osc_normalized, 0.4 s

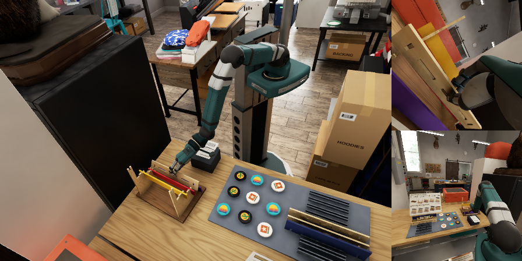R 162 -706 982, -10 -64 -76, 36 -74 58, 1, tips 15 39 124, 24 55 125, 6 57 124. Base. Camera 831 -872 1845, -67 31 -68, 52 84 -13

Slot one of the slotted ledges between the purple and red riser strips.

[-0.003, 0.008, -0.065, -0.126, -0.090, -0.028, 1.00, -0.001, -0.008, 0.002, 0.000, 0.006, 0.002, 0.004, 0.007, 0.004, 0.000, 0.000, 0.000]
